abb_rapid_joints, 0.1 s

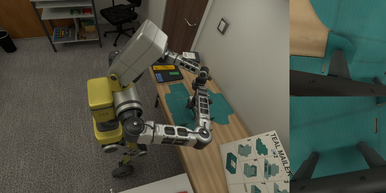R joints 84 22 -94 84 85 -83 63, 481 -73 15, 0 0 -100, -1 -100 0, 90. L joints 85 10 -94 51 99 -76 39, 572 35 27, 0 -20 -98, -1 -98 20, 0. Torso joints 367. Base. Camera -23 -491 919, 21 55 -81, 96 -26 7
T_ROB_R: MoveAbsJ [84.1,22.2,-94.3,84.0,85.1,-82.8,63.0], vmax, fine, tool0;
T_ROB_R: g_MoveTo 90.0;
T_ROB_L: MoveAbsJ [85.3,9.6,-94.1,50.7,98.8,-75.7,39.0], vmax, fine, tool0;
T_ROB_L: g_MoveTo 0.0;
Set_torso [366.5];
Set_base [0.0,0.0,0.0];

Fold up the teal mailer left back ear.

T_ROB_R: MoveAbsJ [82.8,22.1,-95.0,83.2,84.4,-81.5,62.3], vmax, fine, tool0;
T_ROB_R: g_MoveTo 90.1;
T_ROB_L: MoveAbsJ [88.3,12.0,-95.2,53.1,97.2,-80.4,39.7], vmax, fine, tool0;
Set_torso [365.6];
